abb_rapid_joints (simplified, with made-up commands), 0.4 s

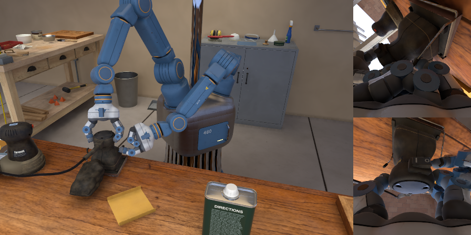R joints 51 4 -13 119 23 21 -152, 264 -558 127, 38 -17 -91, 42 91 1, 69, tips 0 -48 115, 14 44 117, -19 42 117. L joints -44 85 18 73 -69 -29 -11, 287 -502 84, -11 -96 -26, 52 17 -84, 0, tips 0 13 116, 15 12 50, -15 12 50. Torso joints 154. Camera 1096 -740 613, -78 44 -45, 49 87 1
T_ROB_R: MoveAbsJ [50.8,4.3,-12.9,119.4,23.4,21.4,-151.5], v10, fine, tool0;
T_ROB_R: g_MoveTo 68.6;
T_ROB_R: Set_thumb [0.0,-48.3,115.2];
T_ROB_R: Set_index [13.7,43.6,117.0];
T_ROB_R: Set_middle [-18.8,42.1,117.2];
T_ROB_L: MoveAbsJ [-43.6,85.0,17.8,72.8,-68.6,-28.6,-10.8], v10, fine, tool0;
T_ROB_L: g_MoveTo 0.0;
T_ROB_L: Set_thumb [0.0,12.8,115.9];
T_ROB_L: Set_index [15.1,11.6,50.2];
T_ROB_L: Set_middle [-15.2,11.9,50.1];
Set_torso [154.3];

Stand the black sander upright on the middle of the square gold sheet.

T_ROB_R: MoveAbsJ [50.9,5.1,-12.5,119.5,24.2,21.4,-152.7], v20, fine, tool0;
T_ROB_R: g_MoveTo 53.6;
T_ROB_R: Set_thumb [0.0,-26.1,111.2];
T_ROB_R: Set_index [15.9,24.5,113.2];
T_ROB_R: Set_middle [-14.9,25.3,114.0];
T_ROB_L: MoveAbsJ [-42.9,84.4,18.0,74.8,-66.5,-30.2,-13.8], v20, fine, tool0;
T_ROB_L: Set_thumb [0.0,14.7,116.2];
T_ROB_L: Set_index [14.1,-6.2,31.9];
T_ROB_L: Set_middle [-15.1,-6.5,31.3];
